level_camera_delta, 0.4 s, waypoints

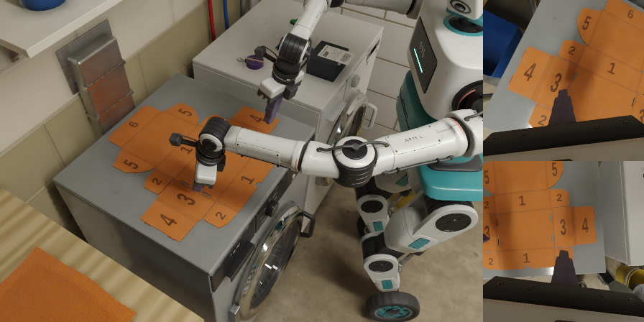R 68 847 899, -19 98 8, 70 8 71, 0. L -134 913 703, -26 95 17, 3 -16 99, 0. Base. Camera 962, -1 75 66, 100 1 0

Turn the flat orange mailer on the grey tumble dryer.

R437568515501536513501 L500527500500500500500 B500500500
